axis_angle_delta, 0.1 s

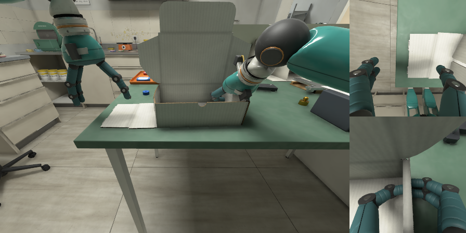R 600 -171 18, 66 4 -75, 5 -100 0, 4, tips 0 -10 128, 12 12 129, -12 12 129. L 533 208 62, 0 -9 -100, 4 -100 9, 123, tips 0 71 146, 12 -69 148, -12 -69 147. Base. Head 0 32. Camera 196 0 201, 85 0 -52, 0 -100 0

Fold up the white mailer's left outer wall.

right position: -0.1 -0.1 -1.7; rotation: -0.79 0.17 -0.58 0.2; gripper: 0.0; thumb: 0.0 0.9 -0.5; index: 0.0 -0.9 -0.4; middle: 0.0 -0.9 -0.4
left position: 0.2 -0.2 -0.4; rotation: 0.07 1.00 -0.06 0.1; gripper: 10.5; thumb: 0.0 -1.0 -0.1; index: 0.0 1.0 -0.1; middle: 0.0 1.0 -0.1
base: 0.0 0.0 0.0
